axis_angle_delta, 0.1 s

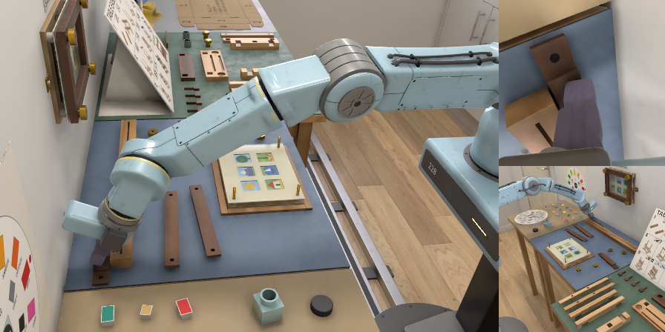R 842 85 28, 45 0 -89, 89 1 45, 0. Base. Camera 720 718 640, -16 -81 -56, -99 16 6

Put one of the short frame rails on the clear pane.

position: -0.2 0.6 0.0; rotation: 0.26 0.96 -0.02 1.1
base: 0.0 0.0 0.0
